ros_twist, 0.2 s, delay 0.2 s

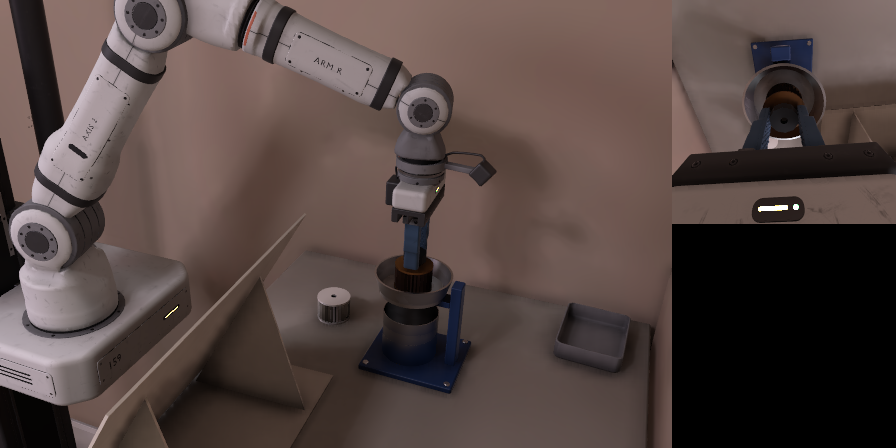R 618 119 1022, 0 0 -100, 2 -100 0, 32. Base. Camera 846 -726 1499, -35 83 -44, 92 39 1

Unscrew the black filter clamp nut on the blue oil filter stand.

twist: {linear: {x: 0.000, y: 0.000, z: 0.000}, angular: {x: 0.00, y: 0.00, z: 0.00}}
gripper: {position: 0.042}
cmd_vel: {linear: {x: 0.000, y: 0.000}, angular: {z: 0.00}}
